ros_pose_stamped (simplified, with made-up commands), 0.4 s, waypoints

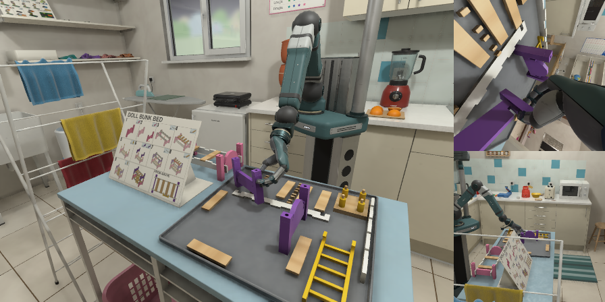R 542 373 112, 80 -8 -59, -4 98 -19, 15, tips 18 31 124, 21 63 125, 4 60 125. Base. Camera 850 930 462, -32 -87 -37, -93 36 -4
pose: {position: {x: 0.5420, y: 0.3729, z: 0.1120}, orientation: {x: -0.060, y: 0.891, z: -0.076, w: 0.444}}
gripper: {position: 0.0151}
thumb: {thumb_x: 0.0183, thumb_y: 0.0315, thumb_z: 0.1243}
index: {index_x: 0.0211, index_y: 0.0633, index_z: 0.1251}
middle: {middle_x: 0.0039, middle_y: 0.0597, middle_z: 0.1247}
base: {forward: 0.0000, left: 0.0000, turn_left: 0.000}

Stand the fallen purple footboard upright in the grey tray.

pose: {position: {x: 0.5424, y: 0.3716, z: 0.1060}, orientation: {x: -0.093, y: 0.880, z: -0.092, w: 0.456}}
gripper: {position: 0.0012}
thumb: {thumb_x: 0.0181, thumb_y: 0.0482, thumb_z: 0.1190}
index: {index_x: 0.0202, index_y: 0.0533, index_z: 0.1221}
middle: {middle_x: 0.0042, middle_y: 0.0544, middle_z: 0.1224}
base: {forward: 0.0000, left: 0.0000, turn_left: -0.001}
